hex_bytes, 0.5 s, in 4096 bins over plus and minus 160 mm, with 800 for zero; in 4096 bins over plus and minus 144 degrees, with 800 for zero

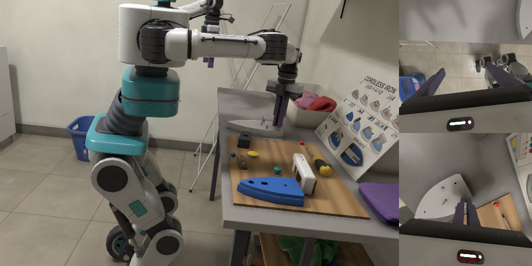R 344 396 1203, 0 100 2, 76 1 -64, 8. L 63 240 1530, 0 100 0, 14 0 -99, 128. Base. Camera 451, 4 36 93, 100 -10 0

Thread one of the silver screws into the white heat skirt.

8047FE8537FF801859FF6800800800800800800000800800800
